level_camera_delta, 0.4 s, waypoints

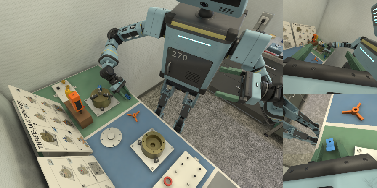R -58 753 675, 63 72 -29, -43 0 -90, 42. L 319 353 408, -92 7 39, 37 -23 90, 110. Base. Camera 771, 4 73 68, 100 -5 0

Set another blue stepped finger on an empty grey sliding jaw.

R500500500500502500459 L500500500500500500500 B500500500
